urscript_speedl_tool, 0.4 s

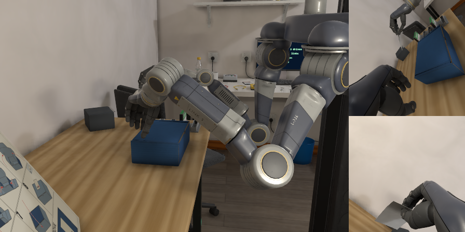R -121 228 1208, -81 59 -2, -59 -81 -2, 0, tips 16 42 123, 21 53 124, 5 56 123, -12 52 121, -28 54 109. L -94 287 875, -28 95 16, 24 23 -94, 30, tips 15 -24 124, 21 -69 126, 4 -70 126, -13 -70 121, -27 -72 109. Base. Camera 1238, 0 27 96, 100 1 0

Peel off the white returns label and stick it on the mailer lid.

speedl(in_tool([0.185, -0.077, -0.080, 0.00, -0.27, 0.20]), a=5) # right
rq_move(255) # right
set_thumb([0.000, 0.000, 0.000]) # right
set_index([0.000, 0.000, 0.000]) # right
set_middle([0.000, 0.000, 0.000]) # right
set_ring([0.000, 0.000, 0.000]) # right
set_little([0.000, 0.000, 0.000]) # right
speedl(in_tool([0.057, -0.078, 0.007, -0.03, 0.06, 0.36]), a=5) # left
rq_move(175) # left
set_thumb([0.000, 0.000, 0.000]) # left
set_index([0.000, 0.000, 0.000]) # left
set_middle([0.000, 0.000, 0.000]) # left
set_ring([0.000, 0.000, 0.000]) # left
set_little([0.000, 0.000, 0.000]) # left
set_base([0.000, 0.000, 0.000])
